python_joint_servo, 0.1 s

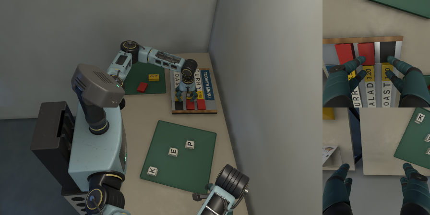R joints 121 60 -96 106 111 -106 -42, 427 -262 302, 0 0 -100, 0 100 0, 112, tips 19 -66 131, 19 66 131, -19 66 131, -19 -66 131. L joints 57 78 -62 106 82 -87 21, 434 386 76, 1 0 -100, -99 11 -1, 45, tips 19 31 131, 19 -31 131, -19 -31 131, -19 31 131. Torso joints 683. Base. Camera 225 -491 1162, 5 60 -80, 100 -8 0
right.servo_j([2.107, 1.048, -1.671, 1.847, 1.934, -1.846, -0.735])
right.gripper.move(0.112)
right.move_thumb(0.019, -0.066, 0.131)
right.move_index(0.019, 0.066, 0.131)
right.move_middle(-0.019, 0.066, 0.131)
right.move_ring(-0.019, -0.066, 0.131)
left.servo_j([0.990, 1.354, -1.087, 1.852, 1.427, -1.514, 0.365])
left.gripper.move(0.045)
left.move_thumb(0.019, 0.031, 0.131)
left.move_index(0.019, -0.031, 0.131)
left.move_middle(-0.019, -0.031, 0.131)
left.move_ring(-0.019, 0.031, 0.131)
torso.move(0.683)
base.move(0.000, 0.000, 0.000)

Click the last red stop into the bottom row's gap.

left.servo_j([0.934, 1.582, -1.092, 1.987, 1.511, -1.425, 0.238])
left.gripper.move(0.046)
